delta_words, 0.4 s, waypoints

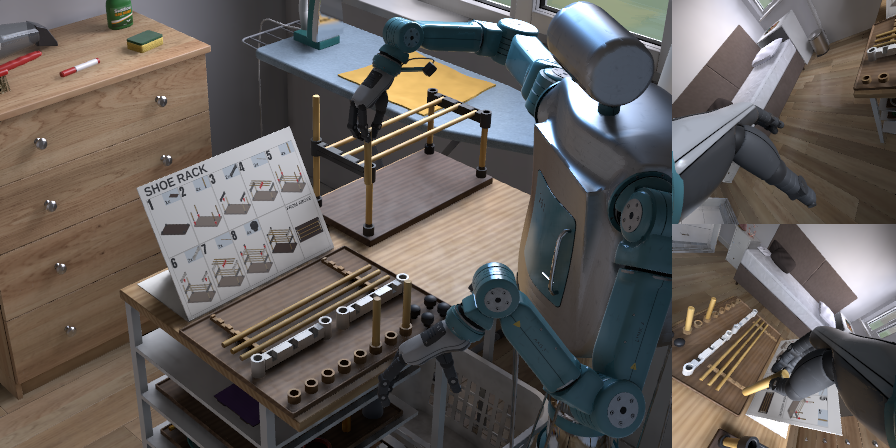R 71 1034 2063, -1 100 -1, -76 -2 -65, 8, tips 16 34 124, 24 55 125, 7 57 125. L 138 1128 1335, 0 100 0, 98 0 17, 96, tips 15 12 123, 21 -106 124, 4 -106 125. Base. Camera 1362, 0 52 85, 100 0 0

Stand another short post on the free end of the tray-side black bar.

R right 8 up 25 away 79 tipaway 1 cw 14 close 8t500510497i499496498m500494497 L right 0 tipaway 0 B500500500
